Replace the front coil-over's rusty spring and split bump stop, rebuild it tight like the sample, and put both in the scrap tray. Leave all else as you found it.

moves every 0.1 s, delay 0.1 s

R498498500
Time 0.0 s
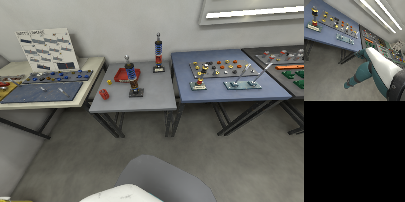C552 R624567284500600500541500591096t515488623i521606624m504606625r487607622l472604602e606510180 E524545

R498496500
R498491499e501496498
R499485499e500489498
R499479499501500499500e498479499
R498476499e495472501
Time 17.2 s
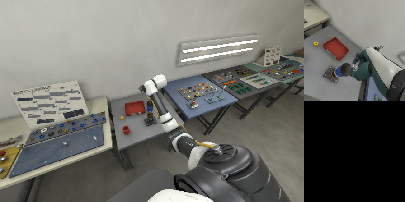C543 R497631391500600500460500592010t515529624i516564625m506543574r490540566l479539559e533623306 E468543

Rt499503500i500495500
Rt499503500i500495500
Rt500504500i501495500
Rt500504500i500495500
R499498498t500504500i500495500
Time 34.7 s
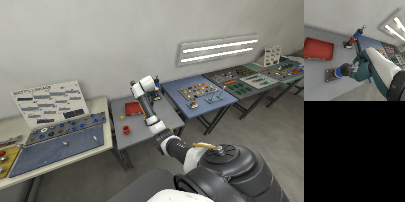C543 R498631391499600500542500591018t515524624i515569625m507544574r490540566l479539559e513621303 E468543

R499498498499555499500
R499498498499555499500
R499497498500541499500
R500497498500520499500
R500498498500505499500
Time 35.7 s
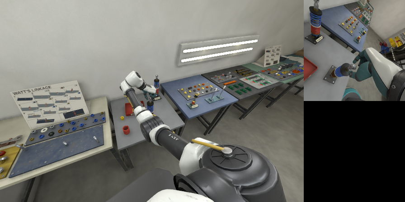C543 R498630391500600500592500540013t515527624i515567625m507544574r490540566l479539559e502608310 E468543

R500498498500496500500t500504500i500496500
R500498498500496500500t500504500
R500499498500493500500i500496500
R500499499500476500500t500504500i500496500
R500499499500458500500t500504500i500496500
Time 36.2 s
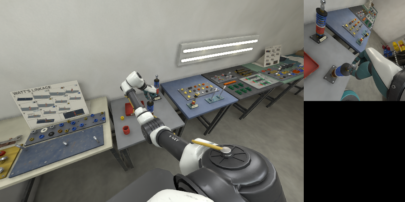C543 R498631391500600499584501554005t515532624i515562625m507544574r490540566l479539559e504612308 E468543

R500498498501448500500i500496500
R500497498501445500500i500501500
R500498498500445500500t499504499i500496499
R500498499500445500500t499508497i501492497m500500497r500500498l500501498
R500498499500445500500t499511496i502488496r500500497l501500497
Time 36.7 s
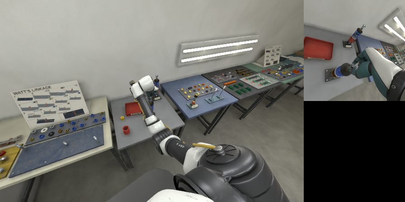C543 R498631391500600499507501600002t516535624i516560625m507544574r490540565l479539559e520623303 E468543

R500498499500444500500m500500497l501501497
R500497499500444501500t500510497m500500497r500500497l501501497
R500498499500445501500m500500497r500500497
R500498499500445501500m500500497l500500498
R500498499499445501500m500500497r500500497l500500498
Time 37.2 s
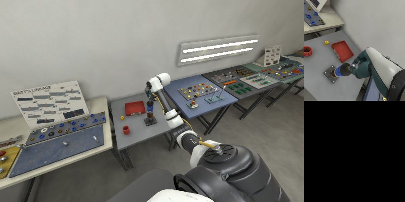C543 R497630391501600500422501563000t515536624i516557624m507544569r491540561l479540555e541618311 E468543

R500498499499445501500m500500497l500500498
R500497500499445501500m500500497r500501497l500501498
R500497500499447501500m500500497l500501498
R500498499500452500500m500500497
R499497498500465500500i501493498r499501499l500501499
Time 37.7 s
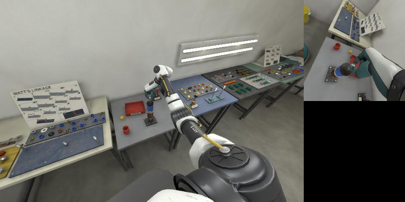C543 R497630391500600501403500477000t516537624i516557624m507544564r491541557l479541552e535601325 E468543

R499497498499482500500t500508497i501494498m500501498r499501499l500501499
R500498498499494500500m500501500
R500498498i501494498r500501499
Rt499508497i501493498
Rt499505499i500496499
R499498498500502499500t500501500i500499500
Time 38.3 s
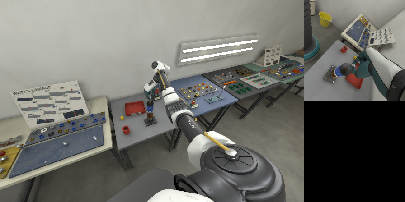C543 R497630391500600500408500462000t516537623i516557624m507545563r490542556l478542551e531597327 E468543

R499498498500503500500t500499500i500501500r500499500
R500498498500504500500t500497500i500504500
R500498499500508500500t500494500i500506500r500499501l500500501
R500498499500523499500t499489500i499511501m500500503r500499504l500499501
R500499498500538500500i499508501m500498506l501498505
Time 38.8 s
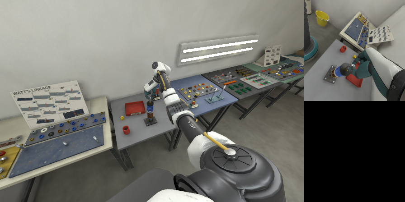C543 R497630391500600500404500471006t516532624i516561625m507545564r490541557l478542551e534601325 E468543

R501499497500549500500t499494500m500497506r500499507l500499503
R500498497500553500500i500502500m499499506l501498506
R499498498500555500500i500501500m499500505r500500504
R498498498501556500500r500500502l501499504
R498498499501557500500r500500502
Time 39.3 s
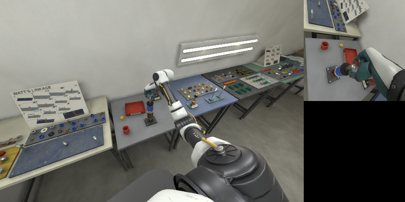C543 R497630391501600500416501554017t515525624i515569625m506543572r490540564l479539558e542617312 E468543

R498498499500556500500m500500501l500500501
R499499499500556500500
R500499499500556500500
R500499498500556499500
R499499498499556499500
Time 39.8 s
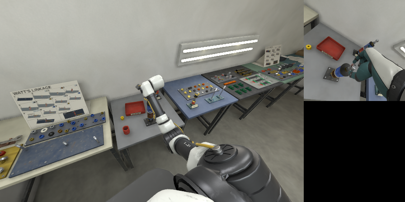C543 R498630391499600500496500600017t515525624i515569625m506543574r490540566l479539559e521623303 E468543

R498498498499556499500
R498498499499556499500
R499498499499557499500
R499498498499555499500
R499497498500539499500
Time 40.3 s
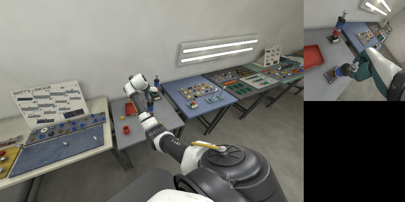C543 R498630391499600500580501559017t515525624i515569625m506543574r490540566l479539559e504611309 E468543

R500497498500517499500
hold
hold
hold
R499499499500499500500t500504500i500495500
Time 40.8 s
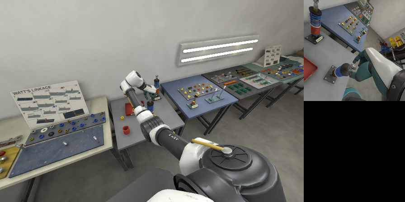C543 R498630391500600500592500538017t515525624i515569625m506543574r490540566l479539559e502608311 E468543

R499499499500497500500
R499498498500496500500i500495500
R500498498500496500500t500503500i500495500
R500498498500496500500t500503500i500495500
R500499499500493500500t500503500i500494500
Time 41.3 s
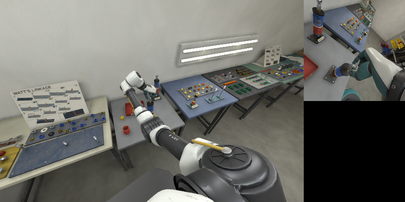C543 R498630391500600500590500543009t515529624i516563626m506543574r490540566l479539559e503609310 E468543

R500498499500477500500t500503500i501494500
R500499499500458500500t500503500i501494500
R500498498500447500500t499504500i500499499
R499498498501445500500
R499498498501445500500t500502499i501493498
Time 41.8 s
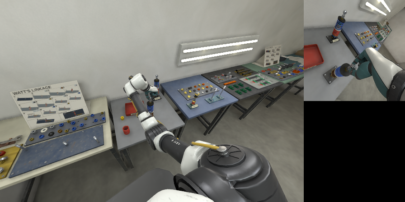C543 R498630391500600499552501586003t516533624i516559626m506543574r490540566l479539559e512620303 E468543

R499498498500444500500t500505498i502488497m500500498r500500498l500501499
R500498499500444500500t501509497i503484496m500500497r500500497l501500497
R500498498500445500500m500500497
R500498497500444501500t501509497i502489496m500500497r500500497l501500497
R500499497499444501500t501510497m500500497r500500497l501500497
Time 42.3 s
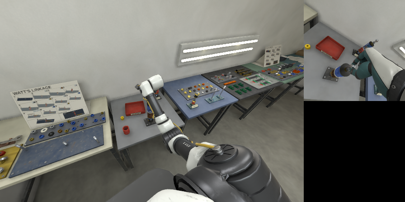C543 R497630391501600500460500592000t515535624i517554625m506543571r490540563l479539557e535622307 E468543

R500499498499445500500m500500497
R500499498499446500500i501489496m500500497r500500497l500500498
R500499498499444500500m500500497r500500497l500500498
R501499498499445501500
R501498499499448501500m500500497r500501498l500501498
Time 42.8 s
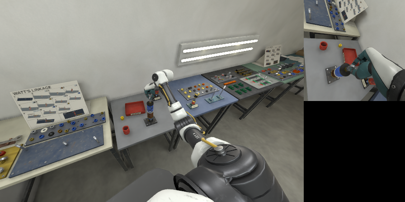C543 R497630391501600501402501520000t515535623i516554625m506544566r491540559l479539553e540609320 E468543

R501499499499452500500
R501498499500464500500
R501498499500482499500m500501498r499501499l500501499
R501498499500495499500
hold
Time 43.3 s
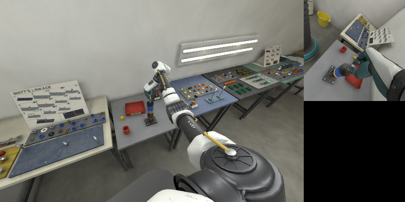C543 R497630391499600500408500462000t517535623i516554625m506544563r490541557l479541551e531597327 E468543

Rr500501499l500501500
R501499499t500506498i501493498
R501499499500502499500t500502499i500498499
R501499499500504499500t500499500i500501500r500499500l500499500
R501499499500505499500t500497500i500503500
R501499499500509499500t500494500i499506500m500500501r500499501
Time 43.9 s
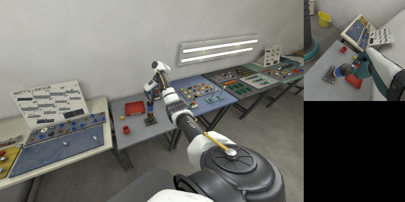C543 R497630391499600500407499464001t516534623i516556625m506545563r490541556l478541551e532598327 E468543

R501499499500523499500t500487500i499515499m500500502r500500504l501499504
R501499499500539499500t499492501i498517499m500499507r500499504l501499503
R500498498500549500500i499511500m500499505r500500507l501499506
R499498497500553500500i500502501m500499507
R499498497500555501500m500500506r500500504
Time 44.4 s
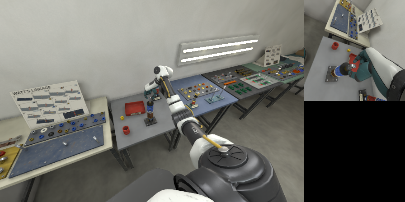C543 R498630391501600500402501519019t516524624i515572625m506544569r490540562l479539556e542612317 E468543

R498498498500556501500i500497500r500500502l500500502
R498498499500556500500r500500502l500500502
R498498499500556500500
R499499499500556499500
R500499498500556499500
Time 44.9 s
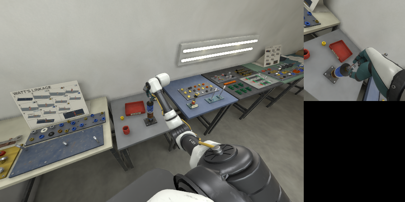C543 R497630391499600500459500591017t515524624i515569625m506544574r490540566l479539559e531623305 E468543

R500498498500555499500
R499498498500556499500
R499498499499557499500
R498499499499556499500
R499499499499556499500
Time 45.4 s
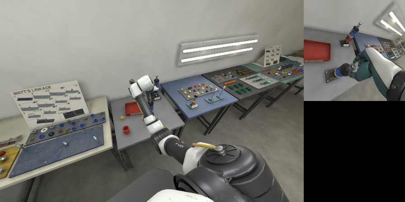C543 R498630391499600500552500585017t515524624i515569625m506544574r490540566l479539559e509618305 E468543

R499498498499554499500
R499497498500538499500
R500497498500518499500
hold
hold
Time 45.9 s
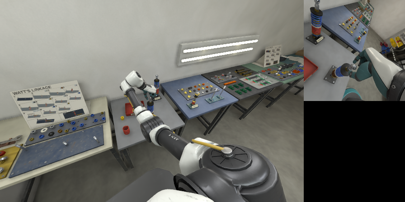C543 R498630391500600500593500538017t515524624i515569625m506544574r490540566l479539559e502608310 E468543

hold
R499498499500498500500t499505500i500495500
R499498499500496500500
R499499498500496500500t500505500i500495500
R500498498500496500500t500505500i500495500
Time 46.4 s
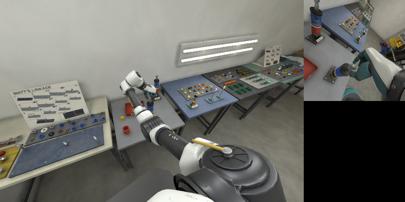C543 R498630391500600500591500541011t515528625i515566625m506544574r490540566l479539559e502608310 E468543

R500498498500496500500t500504500i500495500
R500498499500493500500t500505500i501495500
R499499499500477500500t500505500i501495500
R500498499500458500500t500505500i501495500
R500498498500447500500t500505500i500499500
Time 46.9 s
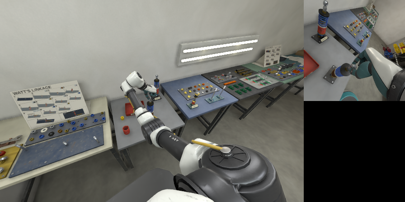C543 R498630391500600499580500561002t515535625i516560626m506544574r490540566l479539559e506615306 E468543

R500497498500445500500t500503499i500496499
R500498498500445500500t500507497i501492497m500500498r500500498l500500499
R500498499500445501500t500511496i502487496m500500497r500500497l501500497
R500497499500444501500t500511496i502488496
R500496499500445501500t500512496m500500497r500500497
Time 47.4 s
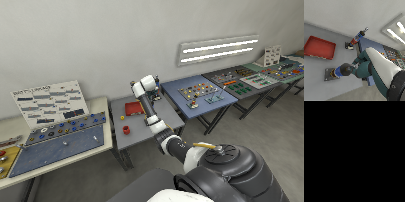C543 R498630391500600499497501600000t515536624i516556625m506544572r490540564l479539558e525623304 E468543

R499496498500445501500m500500497r500500497l500500498
R499496498500444501500m500500497l500500498
R500496499500445501500t501512496m500500497r500500497l500500498
R500496499500444501500m500500497r500500497l500501498
R500495499500445501500
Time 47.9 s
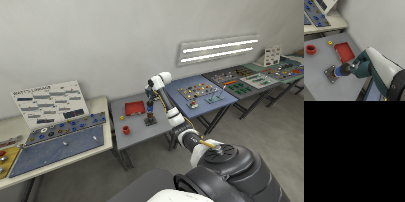C543 R497630391501600500416501555000t515537624i516556625m507544568r490540560l479539555e543615314 E468543

R500495499500445501500m500500497r500501497l500501498
R500495499499448500500
R500495499500452500500
R499495499500465500500m500501498r499501499l500501499
R500495498500482500500
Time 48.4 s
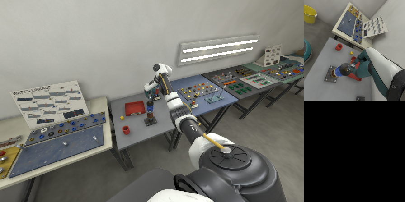C543 R497630391500600500404500471000t516537624i516556625m507544565r491541557l479541552e532598326 E468543

R500495498
Rt499511496m500500499r500501499l500500499
hold
Rt500507498i501494498
R499496499500502500500t500502499i500498499
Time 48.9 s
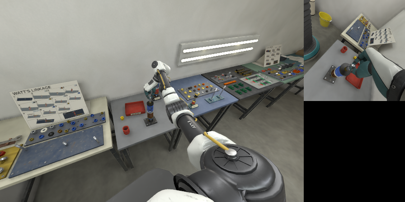C543 R497629391500600500408500462000t515538624i516556625m507545563r490542556l478541551e531597327 E468543

R499497499500503500500t501498500i500501500r500499501l500500501
R500499498500504500500t500497500i499503500m500500501
R500500498500508500500t500495500i499506500
R500500499500523500500t500488500i499514500m500500504r500498503l500500501
R500500498500538499500t499490500i499513500m500500505r500499506l501497503
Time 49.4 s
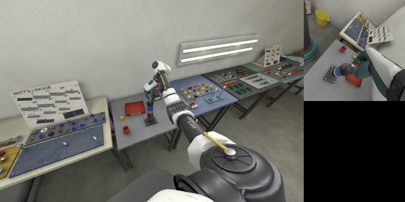C543 R497630391500600500404500471004t516533624i516560625m507545564r490541557l478541552e535601325 E468543

R500499497500549500500i499508500m500499507r500499505l501499503
R500498497500553500500i500501500m500500503l501499505
R499499498500555500500m500498505r500500502l501500504
R498499498500556500500r500500502l500499504
R498499498500556500500r500500502
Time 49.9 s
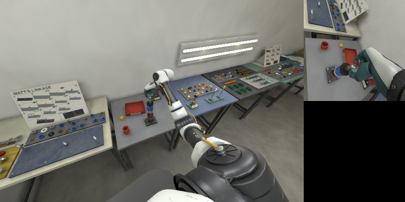C543 R497630391501600500416501554017t515524624i515569625m507543571r490540563l479540557e541617312 E468543

R499498499500556500500m499501502r500500502
R499499499500556500500r500500502
R500499499500556499500
R500499498500556499500
R499499498500556499500
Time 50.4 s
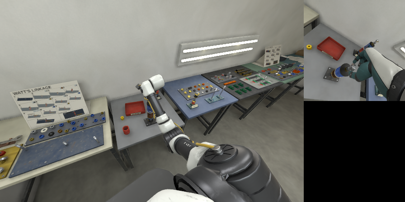C543 R498630391499600500497500600017t515524624i515569625m506544574r490540566l478539559e521623303 E468543

R498499498499556499500
R498498498499557499500
R499498499499556499500
R499498498499555499500
R500498498499538499500
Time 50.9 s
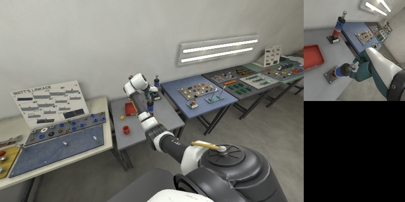C543 R498630391499600500580501560017t515524624i515569625m506544574r490540566l478539559e504611309 E468543

R500497498500518499500
hold
hold
hold
R499498499500498500500t500504500i500496500
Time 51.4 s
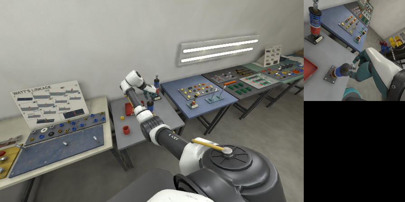C543 R498630391500600500593500538017t515524624i515569625m506544574r490540566l478539559e502608311 E468543

R499499499500497500500
R499499498500496500500t500504500
R500498498500496500500t500504500i500496500
R500498498500496500500
R500498499500493500500t500503500i500496500
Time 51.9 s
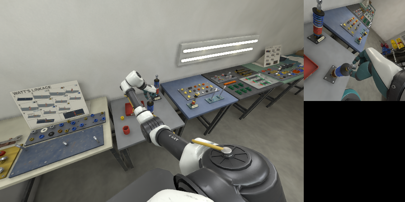C543 R498630391500600500590500543010t515529624i516565625m506544574r490540566l478539559e503609310 E468543

R500498499500476500500t500503500i500496500
R500498499500458500500t500503500i500496500
R500498498500447500500t500503500i500496500
R500497498501445500500t500503500i500499500
R500497498501445500500t499501499i500498499
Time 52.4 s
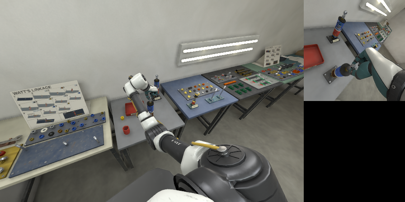C543 R498630391500600499552501586005t516533624i515561626m506544574r490540566l478539559e512620304 E468543

R500497498500445500500t499505499i501493498m500500499r500500499l501500499
R500497499500445500500t500509497i502489496m500500497r500500497l501501497
R500497499500444500500t500510497i502488496
R500497498500445501500t500510497m500500497r500500497
R500496498500444501500i501492498m500500497r500500497l500500498
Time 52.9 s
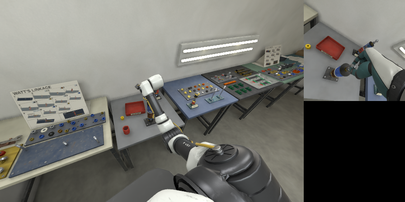C543 R498630391501600500460501592000t516536623i516556624m506544572r490540563l479540556e535622307 E468543

R500496498499444501500i501494498m500500497l500500498
R500496499499445501500i501493498m500500497r500500497l500501498
R500495499499445501500t501508498m500500497r500500497l501501498
R500495499500446501500m500500497l500501498
R500495499500448501500t501509497m500500497r500501497l500501498
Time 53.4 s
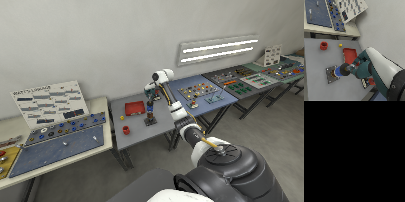C543 R497629391501600500402501520000t515537624i516556624m506544567r490540559l479541554e541608320 E468543

R499495499500451500500i501492497m500500497l500501498
R499495498500464500500m500500497
R499495498500482500500m500501498r499501499
R500495498
hold
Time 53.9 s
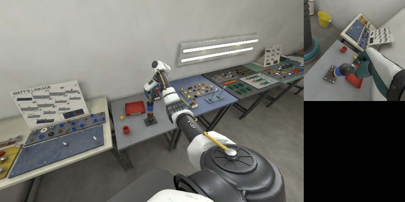C543 R498629391500600500408500462000t516537623i516555624m506545563r490541557l479542551e531596327 E468543

Rr500502499
Rt500506498i501494498r500501500
R500496498500502500500t500502500i500498500
R500498498500503500500t500499500i500501500r500499500
R500499498501504500500t500497500i500503500r500499500
R500500498501508500500t500495500i499506500m500500501
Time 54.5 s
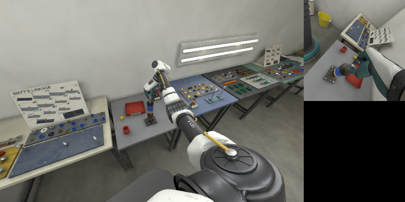C543 R497629391500600500407500464000t516536624i516556625m506545563r490542556l478542551e532597327 E468543

R500500498500523500500t500489500i499513500m500500502r500498503l500500503
R500500498499538500500t499490500m500497505r500499506l500499504
R500499498500548500500t499493500i499507500m500498508l501497504
R500499497500553500500r500500503l501498504
R499499497500555500500i500500501m500501504r500500502l500500503
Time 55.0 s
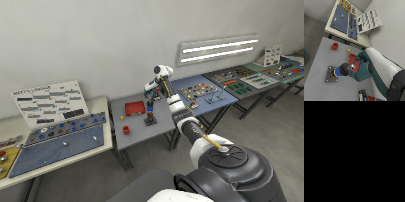C543 R497630391501600500402501518016t515525624i515569625m506543570r490540562l479540555e543611317 E468543

R498498498500556500500m500500502r500500502l500500503
R498498499500556500500m500500502r500500502
R499499499500556500500m500500502r500500502
R499499499500556500500r500500502l500500501
R499499498500556499500m500501501
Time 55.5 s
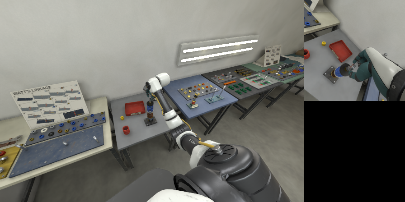C543 R497630391499600500459500591017t515524624i515569626m506543573r490540565l479539559e531623306 E468543

R499499498500556499500
R499499498499556499500
R499498499499556499500
R499498499499556499500
R499499498499556499500
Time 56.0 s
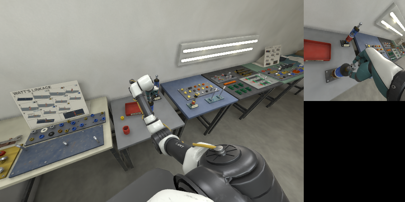C543 R498630391499600500552501586017t515524624i515569626m506544574r490540566l478539559e509618305 E468543

R499498498499554499500
R499497498500539498500
R500497498500519499500
hold
hold
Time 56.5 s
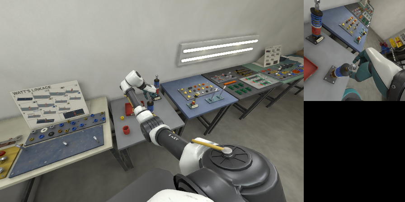C543 R498630391500600500593500538017t515524624i515569626m506544574r490540566l478539559e502608310 E468543

hold
R499498499500498500500t500504501i500494500
R499498499500497500500
R499498499500496500500t500504500i500494499
R500499498500496500500t500506500i501493500
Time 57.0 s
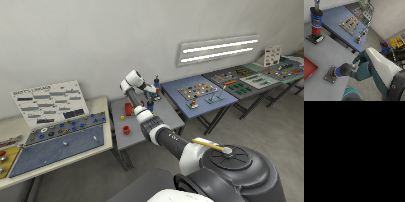C543 R498630391500600500592500540012t515527625i515564626m506544574r490540566l478539559e502608310 E468543

R500499498500496500500
R500498498500493500500t500504500
R500498499500476500500t500505500i500494500
R500498499500458500500t500505500i500499500
R500498498501447500500t500505500i500499499
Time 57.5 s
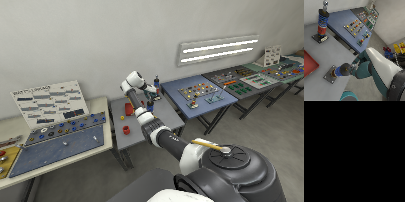C543 R498630391500600499579501561003t515534625i516559627m506544574r490540566l478539559e506614306 E468543

R499497498501445500500t500503499i501493498
R500497498500445500500t500506498i502488497m500500499r500500499l501500499
R500497499500445500500t500510496i502484495m500500497r500500497l501500497
R499497499500444500500t500511496i502485495
R499497498500444500500t501512496m500500497r500500497
